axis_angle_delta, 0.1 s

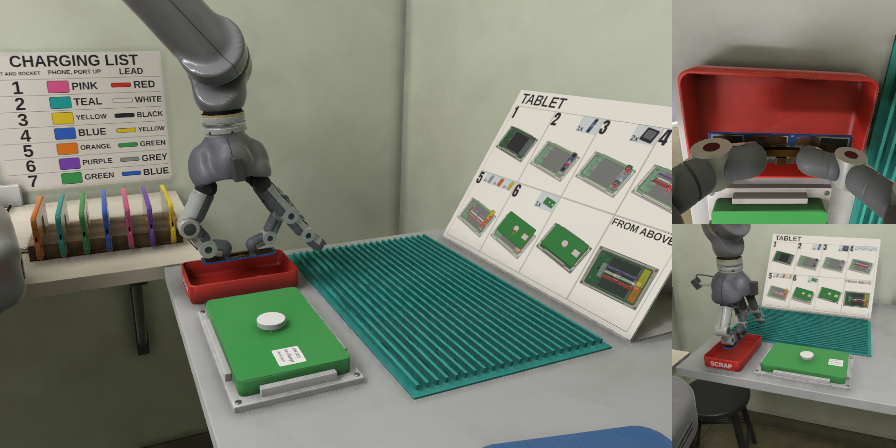R 445 -89 856, 6 -2 -100, 98 -17 6, 20, tips 0 -25 158, 30 110 168, 0 19 160, -30 111 168. Camera 146 -830 1152, 51 81 -31, 85 -53 0

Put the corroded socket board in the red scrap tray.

position: -0.6 1.0 -0.1; rotation: 0.64 0.75 0.17 0.4; gripper: 0.6; thumb: 0.0 0.2 -0.1; index: 0.0 0.0 0.0; middle: 0.0 -0.4 -0.2; ring: 0.0 0.6 -0.5
